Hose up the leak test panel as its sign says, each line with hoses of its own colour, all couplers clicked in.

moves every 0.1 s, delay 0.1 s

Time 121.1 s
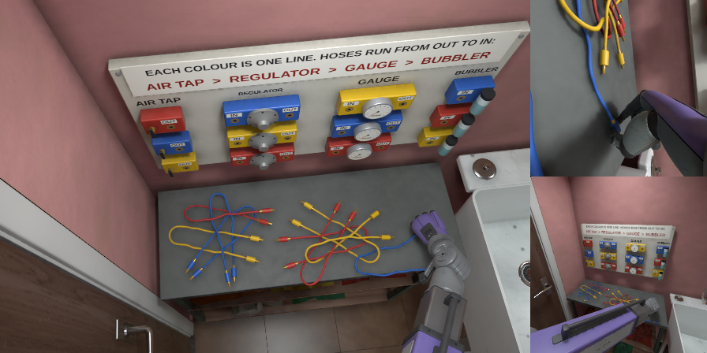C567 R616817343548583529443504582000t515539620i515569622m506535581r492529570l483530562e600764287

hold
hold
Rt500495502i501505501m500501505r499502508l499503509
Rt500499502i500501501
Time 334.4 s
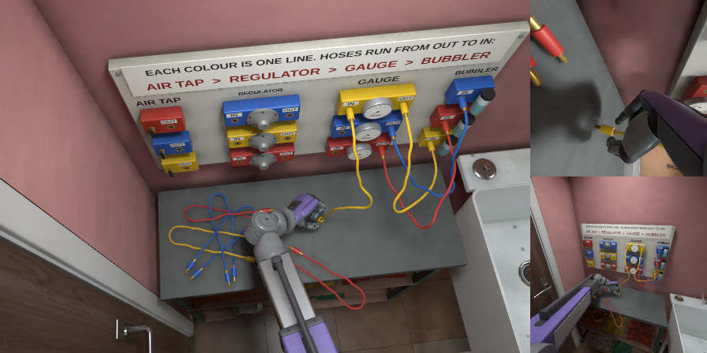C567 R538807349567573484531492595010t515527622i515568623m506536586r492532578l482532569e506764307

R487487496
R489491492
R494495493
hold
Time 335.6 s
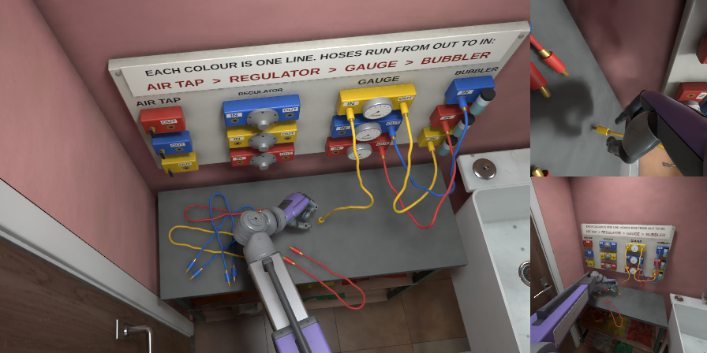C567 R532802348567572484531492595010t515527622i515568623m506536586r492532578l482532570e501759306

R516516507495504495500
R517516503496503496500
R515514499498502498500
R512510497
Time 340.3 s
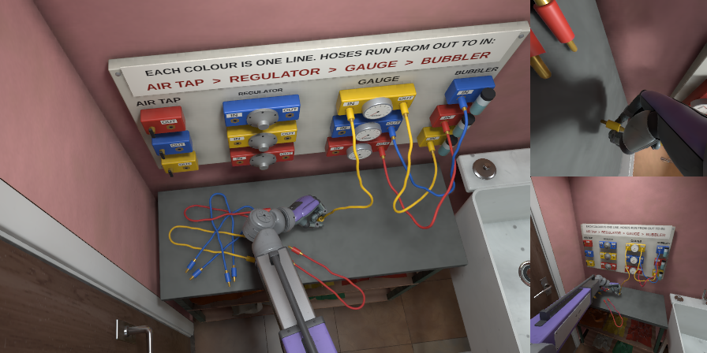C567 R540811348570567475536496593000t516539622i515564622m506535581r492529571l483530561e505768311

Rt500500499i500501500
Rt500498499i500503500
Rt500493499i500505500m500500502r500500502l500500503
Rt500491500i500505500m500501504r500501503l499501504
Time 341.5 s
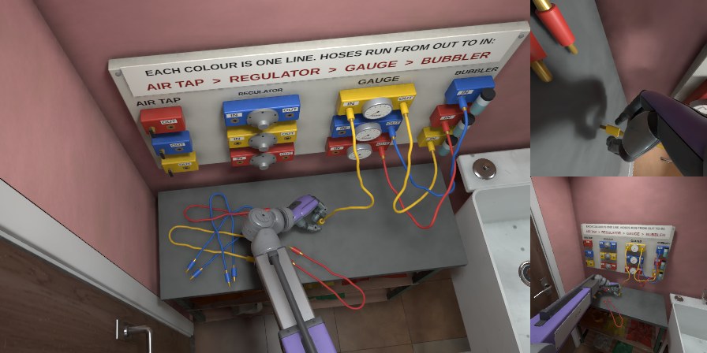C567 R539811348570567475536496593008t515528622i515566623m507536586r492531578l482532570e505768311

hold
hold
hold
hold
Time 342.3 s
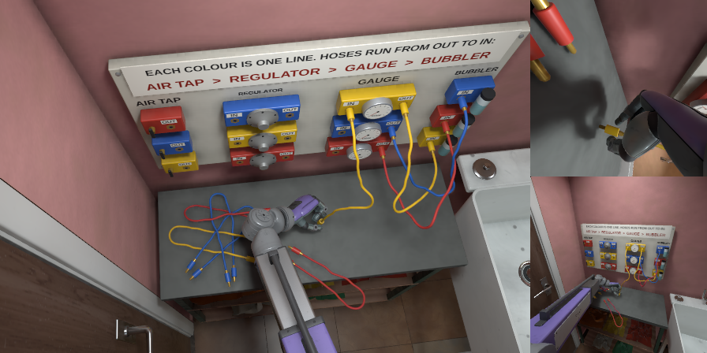C567 R540811348570567475536496593007t515528622i515566623m507536586r492531578l482532570e505768311

Rt500502500i500498500
Rt500506499i501495499
Ri501495499
Rt500505500i500498500
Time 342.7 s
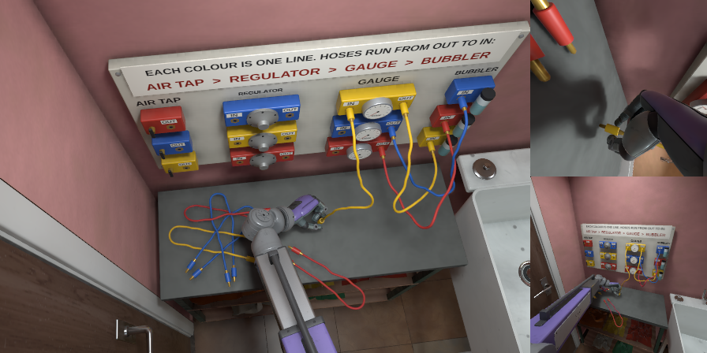C567 R540811348570567475536496593002t515532622i516563622m507536586r492531578l482532570e505768311

Rt500504500i499502500
Rt500502499i499503500
Rt501512495i501491498m500499498r500499497l501500498
Rt503524489i504476492m500498496r500499496l501499496
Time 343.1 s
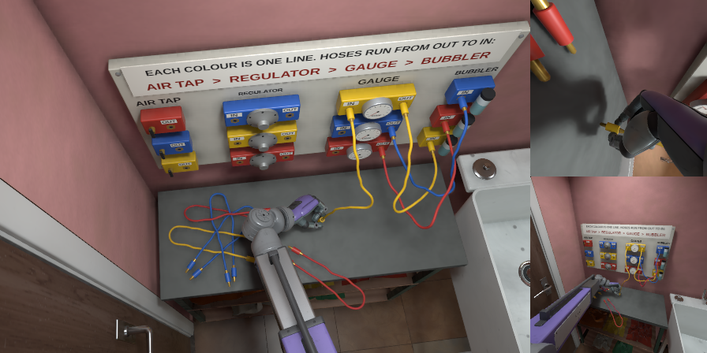C567 R540811348570567475536496593000t515536621i515564622m507536586r492531578l482532570e505768311

Rt504526488i505472490m500498496r500499496l502499496
Rm500498496r500499496l502499496
Rm500498496r500499496l501500496
Rm500499496r500499496l501499496
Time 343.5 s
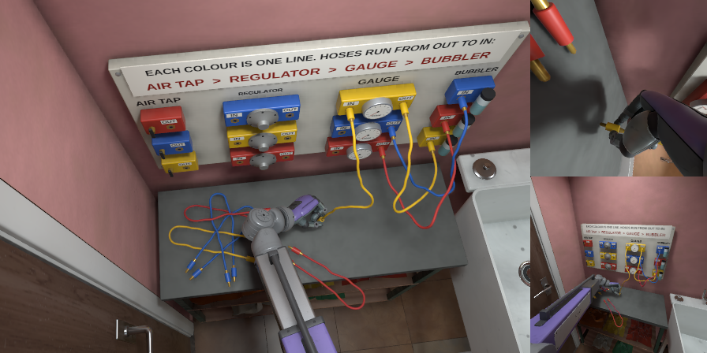C567 R540811348570567475536496593000t515538621i516562622m507534582r492530573l483531565e505768311

Rm500499496r500499496l501499496
Rm500499496r500499496l501500496
R500495499501501501500m500499496r500499496
R500485499502502505500m500499496r500499496
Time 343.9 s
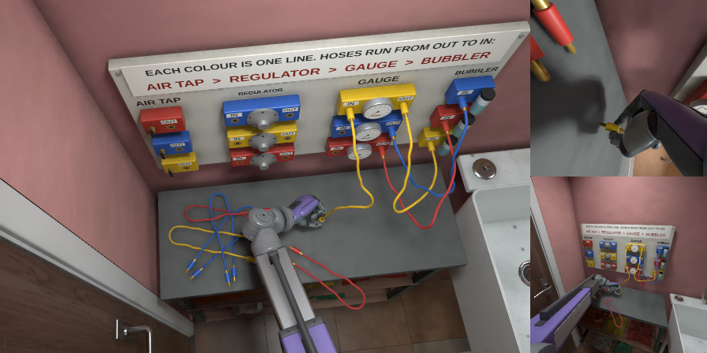C567 R540810348570567475537496593000t515538621i516562622m507532577r492529569l484530559e505768311

R500477499504503509500m500499496r500500496l500500498
R500474499505505512500
R498475499506507514500m500500497r499500497
R497477500506509515500
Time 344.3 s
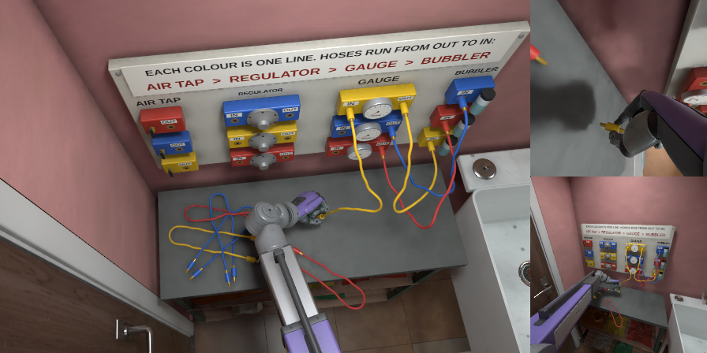C567 R539802348559577476542496591000t515538621i516562622m507532573r492528565l483530557e507759311

R497480500506510516500
R497483500506511516500t504525487m500501498r500501498l500501500
R496485499507511515500
R496487499507511515500
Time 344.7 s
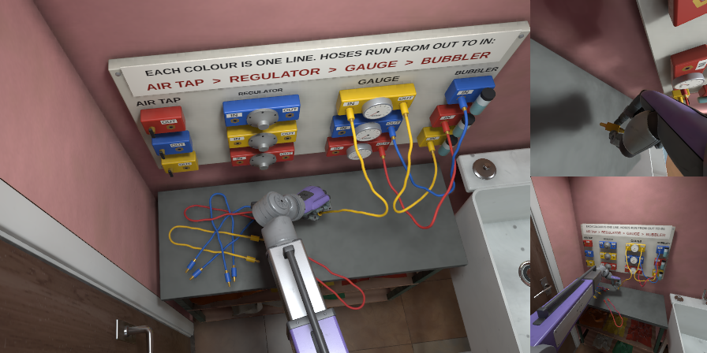C567 R536795349537590477555499583000t515538621i516562622m507532570r492529564l483531556e512747311

R496489499506511515500
R497490500506512515500
R496492500505512515500
R496493500505512515500
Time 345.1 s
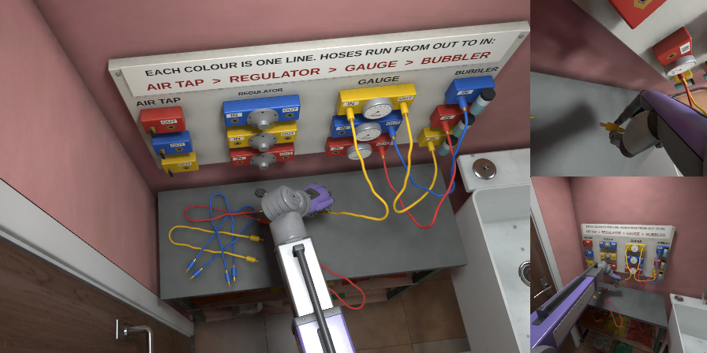C567 R533792349514597481568504573000t515539621i516562622m507533570r492529564l483531556e516739311

R496493500506513515500
R496494499506513515500
R496495499505513515500
R496495499505513515500
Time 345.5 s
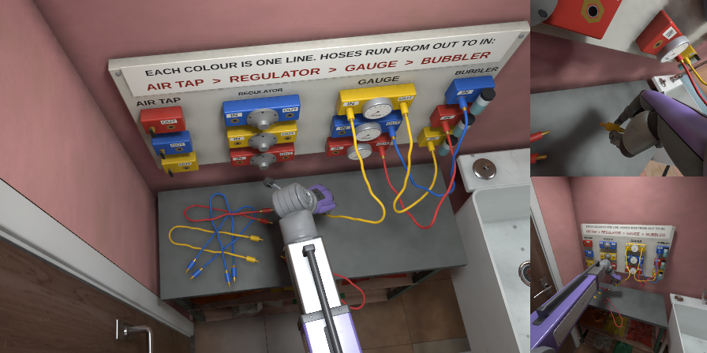C567 R530789349491599489578514561000t515539621i516562622m507533570r492529564l483531556e521735310

R497494500505513515500t504526487i505473490
R496494499504512514500
R496494499504512514500
R496494500504513515500
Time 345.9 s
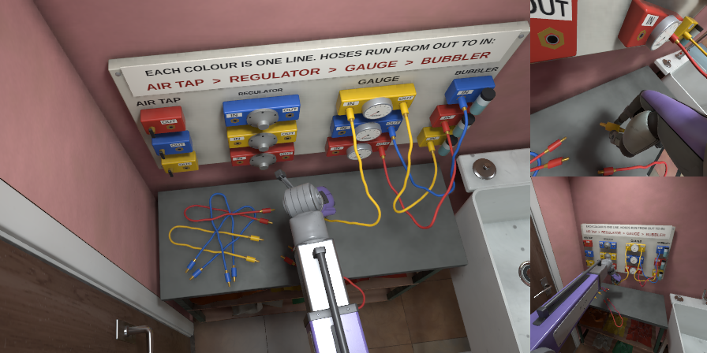C567 R528787349470595499584527548000t515539621i516562622m507533570r492529564l483531556e526732309

R496492500504513515500
R495491500504513515500
R495490500504513515500
R496488500504513515500
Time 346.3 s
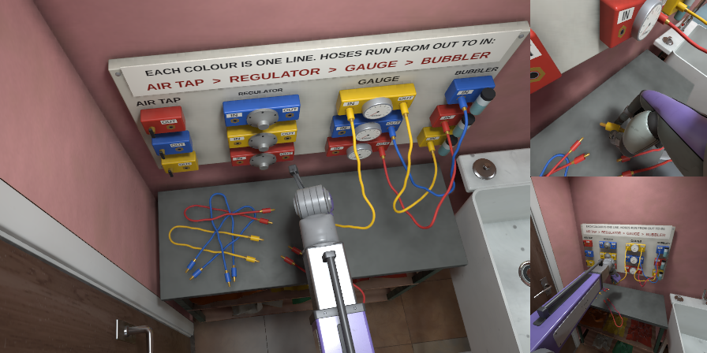C567 R525784350452587512584542534000t515539621i516562622m507533570r492529564l483531556e530730307

R496486500504513515500
R495484501503513515500
R495482501503512515500
R496479502503512516500
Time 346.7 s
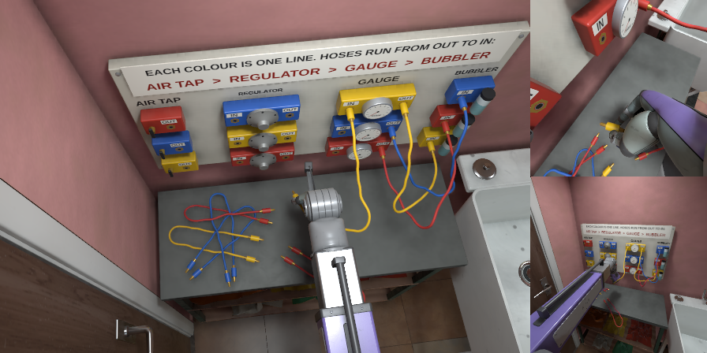C567 R522778351438574526579558522000t515539621i516562622m507533570r492529564l483531556e534727304

R496476502503512516500
R495474502503512516500
R494470503503512516500
R495466503503512517500
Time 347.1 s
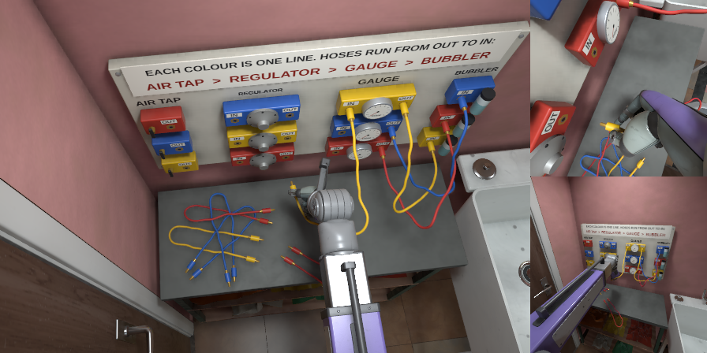C567 R520768353429558540567573512000t515539621i516562622m507533570r492529564l483531556e538722301

R495462505502511517500
R495458506502510517500
R494456508502509517500
R495457510502508516500
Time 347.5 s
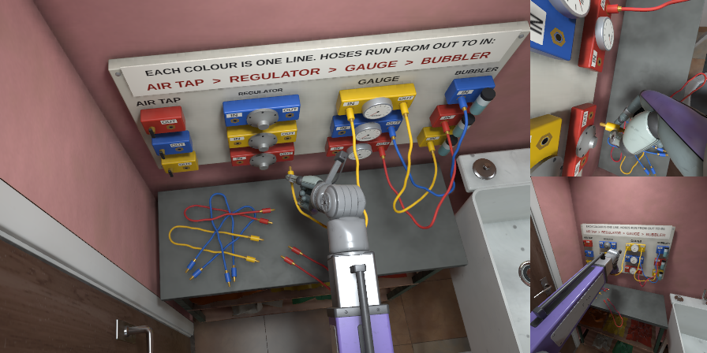C567 R517752356425540553550587505000t515539621i516562622m507533570r492529564l483531556e540713300

R496463512502507513500
R497472514501505509500
R497483512501502506500
R499492507
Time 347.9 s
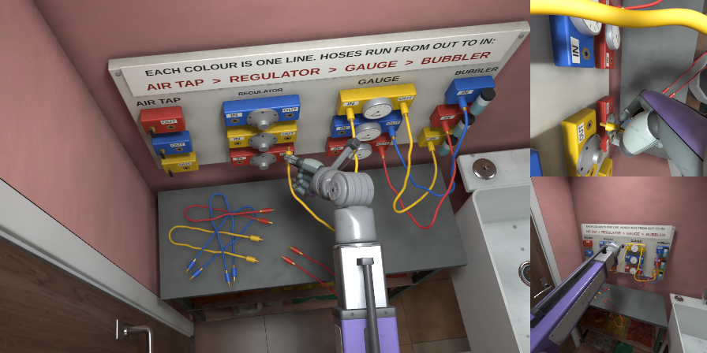C567 R515738361425527560535593503000t515539621i516562622m507533570r492529564l483531556e542705302

hold
R501499499
hold
R500499500
R499500502
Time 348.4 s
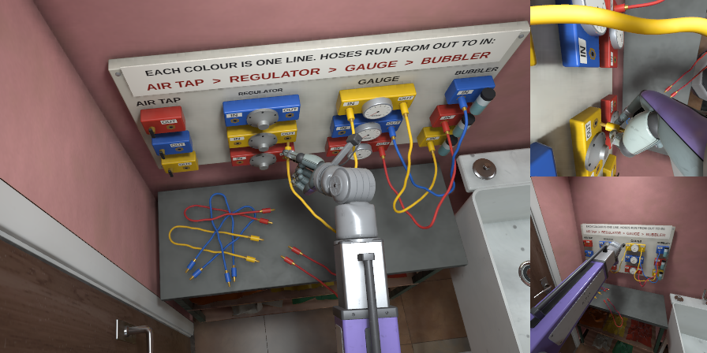C567 R515737363424525560534594504000t515539621i516562622m507533570r492529564l483531556e543704304

R498501505
R499500506
R500499504
R502497502
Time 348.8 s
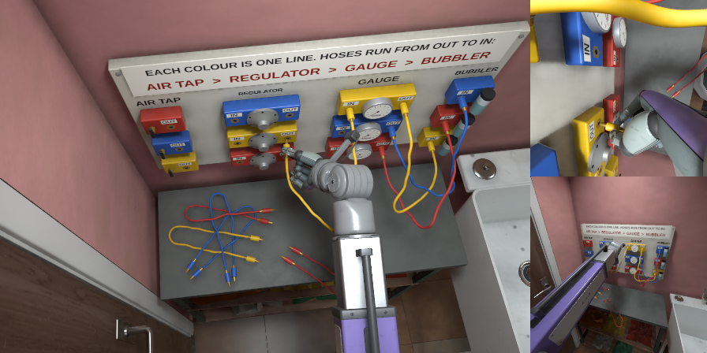C567 R514737365424525560534594504000t515539621i516562622m507533570r492529564l483531556e542704306

R504495502
R504495503
R502497503
hold
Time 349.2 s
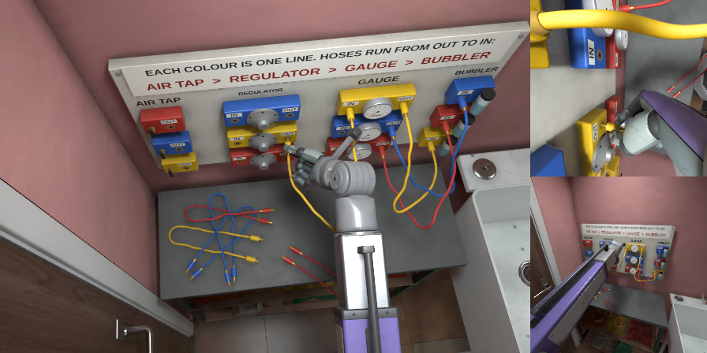C567 R515736366424525560534594503000t515539621i516563622m507533570r492529564l483531556e543703307

hold
hold
hold
R502498503499496500500
R503497506497492500500
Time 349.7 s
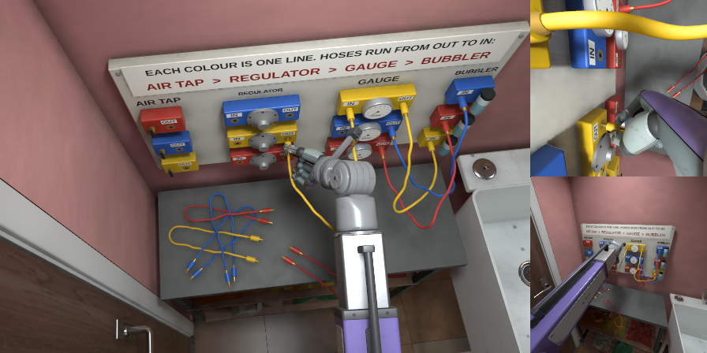C567 R515736366424525560534594503000t515540621i516563622m507533570r492529564l483531556e543703307

R502496509
R499496509
R498497506
R499497504501500500500
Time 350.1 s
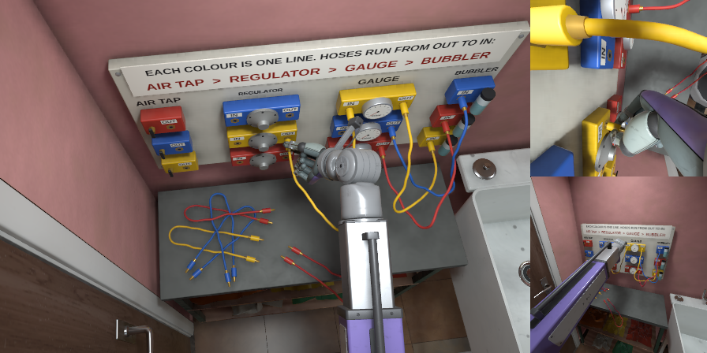C567 R515735367420527554534594503000t515541620i515564622m507533570r492529564l483531556e545701312

hold
hold
R500499502t504523488l500500501
R500499500t503516492i504477493m500500503r500500502l501499504
R500499500t501500499i501491498m500501510r499501506l500500510
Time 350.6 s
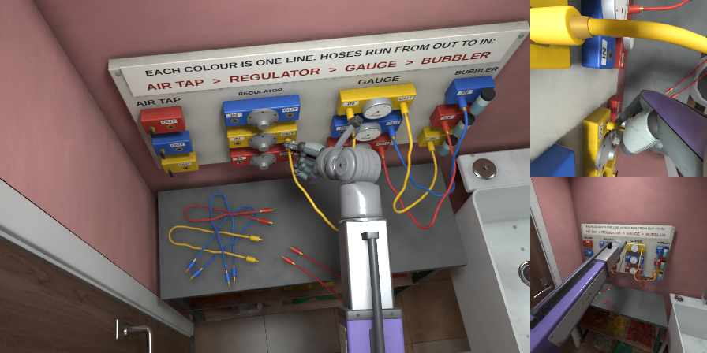C567 R515735367420527554534594503000t515541620i515564623m507533570r492529564l483531556e545701312

R501500499t500490501i500501500m500502510r500500509l499501512
R502502492502504500500t500488501i500502500r499502510l499501508
R503505486504508501500t500489501m500501503
R502505486503507501500t500495501m500501503l500502505
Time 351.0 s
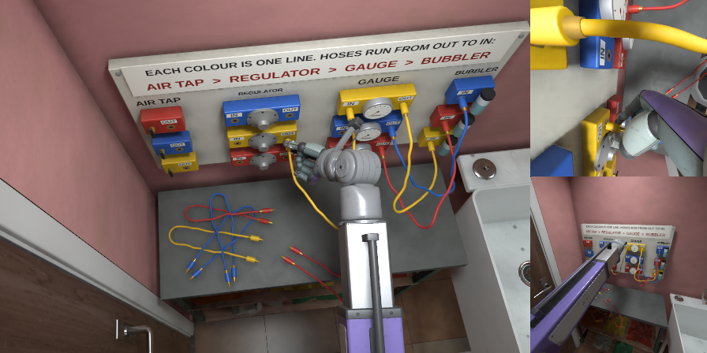C567 R516735367421527555534594503002t515533621i515566623m507534580r492530574l482531567e545702310

Rm500501503l500502507
Rt500501500m500501503l500502506
R501499500t500501500m499501503
Rm499501503r500500499
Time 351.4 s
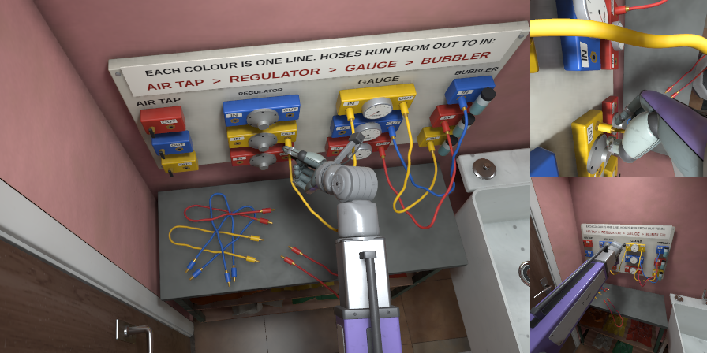C567 R516737364425525561533594503008t515528622i515566623m507535583r491532579l482533572e544704305

Rt500503500i500501500l501500500
Rt500505500i500499500l501500499
Ri500499500
Rt500504500l500500499
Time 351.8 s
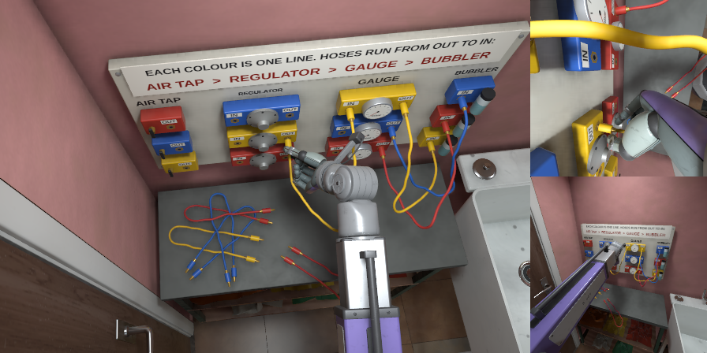C567 R516737364425525561534594503004t515532622i515566623m506536586r491532579l482532571e544704305

Rt500504500i500499500
Ri500499500
Rt500503500i500499500
Rt500504500i500498500
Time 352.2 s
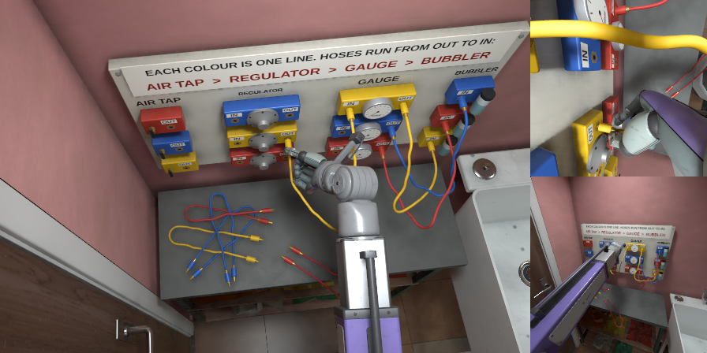C567 R516737364425525561534594503000t515536622i516565623m506536586r491532578l481532571e544704305

Ri500498500
Rt499504500i500497499
Rt500499500i501496499
Ri500499500
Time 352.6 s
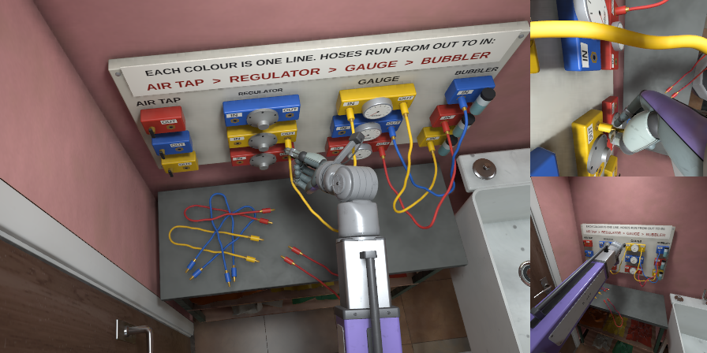C567 R516736364425525561534594503000t515539622i516562622m506537586r491532578l481532571e544704305

Ri500503501
Rt500499500
Ri500499500
Ri500496499
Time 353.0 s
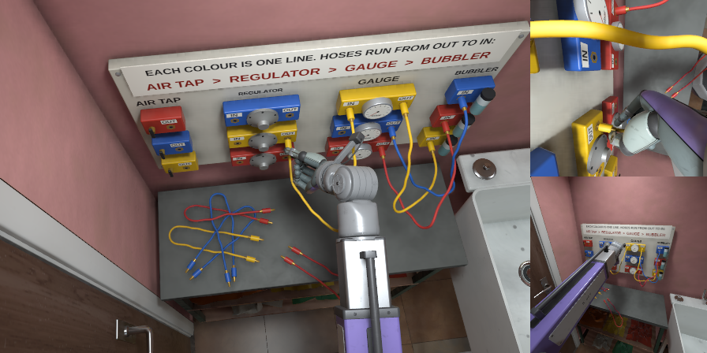C567 R516737364425525561534594503000t515537622i516564622m506537586r491532578l481532571e544704305

Ri500495499
hold
Ri500503501
Ri500501501
Ri501498500
Ri501496499
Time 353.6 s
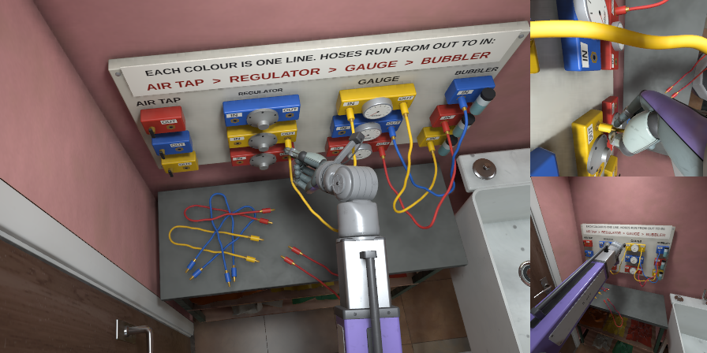C567 R516737364425525561534594503000t515537622i516561622m506537586r491532578l481532571e544704305

Ri500495499
Rt500502499i500499500
Rt501511496i501490498m501499498r500499497l501500499
Rt502521491i503480493m501498496r500499496l502499496
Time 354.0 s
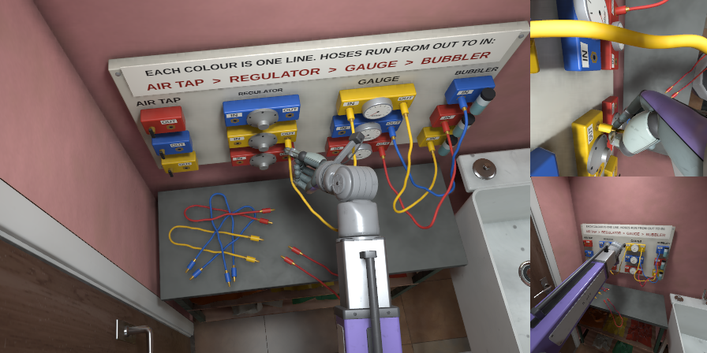C567 R516737364425525561534594503000t515538622i516559622m506537586r491532578l481532571e544704305

Rt504527487i505474489m500498496r500499496
Rm500498496r500499496l502499496
Rt503527487i505475489m500498496r500499496l502500496
Ri505474489m500498496r500499496l501500496
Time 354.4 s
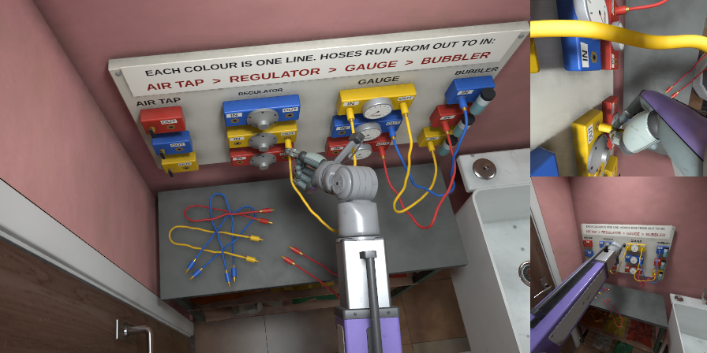C567 R516737364425525561534594503000t515540622i517557621m506535583r491530574l483531565e544704305

Rm500499496r500499496l501499496
Rm500499496r500499496l501499496
R500499500i505474488m501499496r500499496l501500496
R499498500m501499496r500499496
R498497502m500499496r500500496
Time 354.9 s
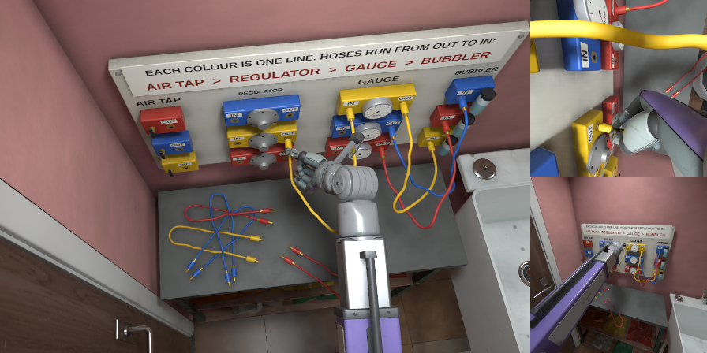C567 R516736364425525561534594503000t515540622i517557621m506534579r492529569l484530559e544704305

R498497504m500499496r500500496l500500499
R498497507m500499496
R497497510m500499496r500500497
R496497512m500499496r500500497
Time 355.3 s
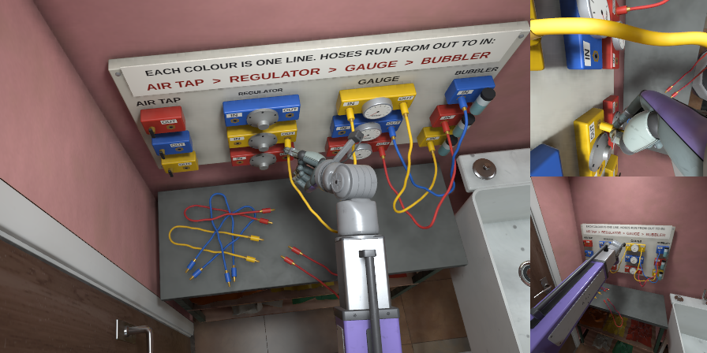C567 R516736364424525561534594503000t515540622i516557621m507533574r492528566l483531557e543703306

R495497513
R494497514
R494496515
R495497515
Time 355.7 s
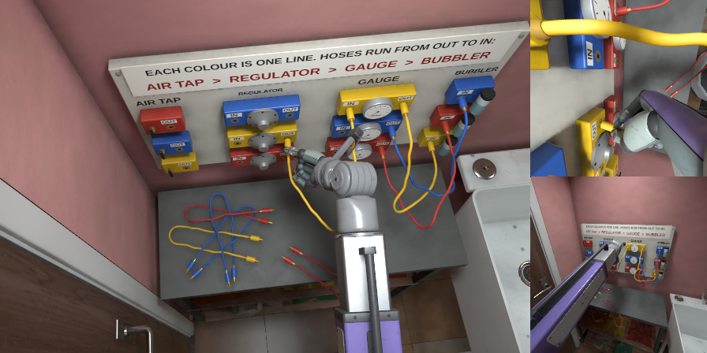C567 R515735364425526560534594502000t513543621i516559622m507532571r492528564l483531556e543702307

R496499515
R500502503500500500500
R499501502
R498501503
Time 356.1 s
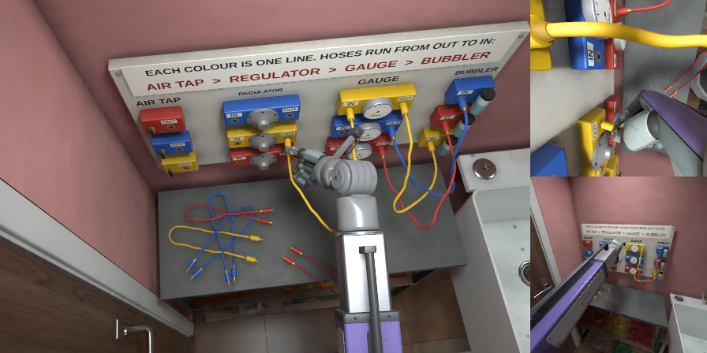C567 R516735364425527560534594501000t514544621i516560622m507533571r492528564l483530556e543702307

hold
hold
R499499503
R499500502
R499500501
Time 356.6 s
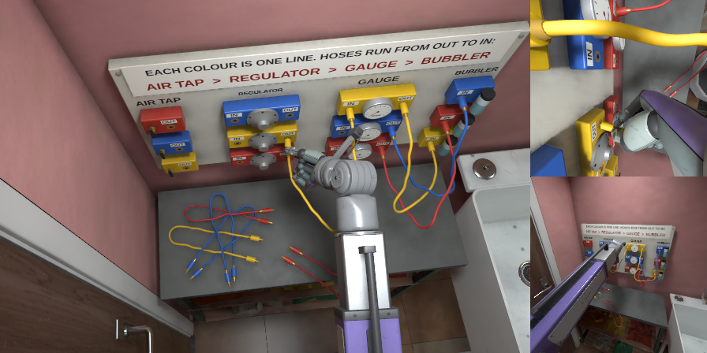C567 R516735364425527560534594501000t514543621i516560622m507533571r492528564l483530556e543702307

R500500500
R500500500
R499501502
R499501504
R498501507
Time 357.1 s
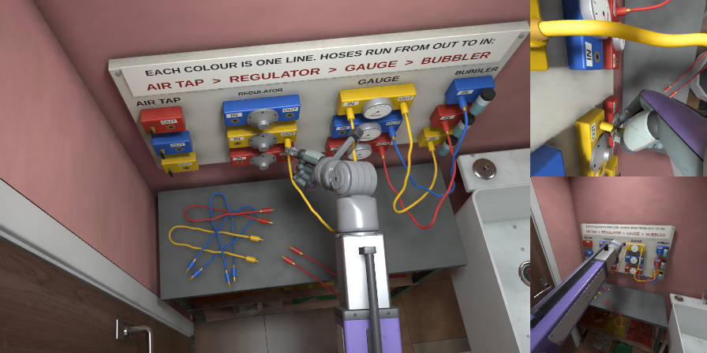C567 R516735364425527560534594501000t514543621i516559622m507533571r492528564l483530556e543702306

R497501508
R497501509
R496502509
R495502509
